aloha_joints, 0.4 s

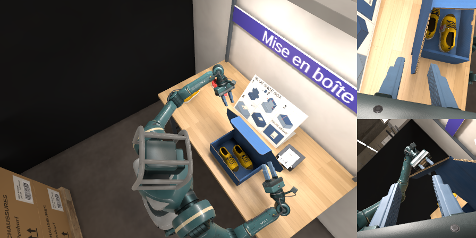R joints 19 24 2 92 -51 70 -40, 497 -180 299, 25 90 36, 85 -2 -53, 45. L joints 75 37 -41 65 -86 104 -60, 570 229 311, 3 -58 -81, -100 -3 -1, 34. Torso joints 422. Base. Camera 27 -309 1352, 19 49 -85, 86 -50 -10
[1.312, 0.640, -0.722, 1.137, -1.502, 1.809, -1.055, 0.31, 0.326, 0.414, 0.034, 1.599, -0.893, 1.224, -0.694, 0.41, 0.422, 0.000, 0.000, 0.000]

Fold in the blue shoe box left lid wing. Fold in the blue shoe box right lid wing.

[1.312, 0.639, -0.723, 1.136, -1.503, 1.809, -1.055, 0.31, 0.701, 0.636, -0.172, 1.440, -1.104, 1.394, -0.657, 0.31, 0.422, 0.000, 0.000, 0.000]
